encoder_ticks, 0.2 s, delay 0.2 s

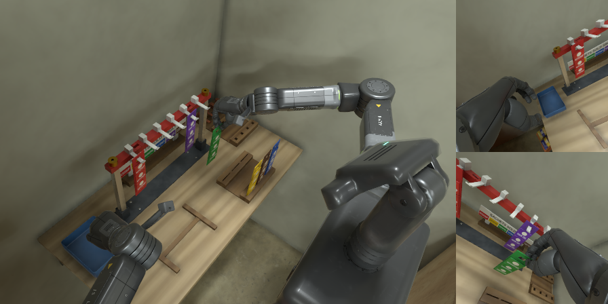R joints 93 72 -101 110 51 -49 55, 513 -348 299, 16 -1 -99, 99 -1 16, 0, tips 15 39 124, 23 52 125, 6 52 125, -10 41 57, -21 41 52. L joints 83 54 -87 127 43 -71 83, 459 146 322, 14 -17 -98, -99 -1 -14, 31, tips 15 -23 125, 24 -70 125, 6 -70 125, -10 -40 66, -22 -39 59. Torso joints 378. Base. Camera 70 386 1127, 32 -59 -74, -81 -58 11
3106,2869,894,3300,2629,1493,2672,0,15,39,124,23,52,125,6,52,125,-10,41,57,-21,41,52,2992,2662,1063,3488,2537,1244,2990,31,15,-23,125,24,-70,125,6,-70,125,-10,-40,66,-22,-39,59,378,0,0,2048

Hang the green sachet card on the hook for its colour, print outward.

3111,2701,923,3303,2572,1381,2819,0,16,52,120,22,45,122,6,45,122,-11,43,56,-22,42,51,2993,2663,1064,3489,2539,1244,2990,31,15,-24,125,24,-70,125,6,-70,125,-10,-40,66,-21,-39,59,377,0,0,2048
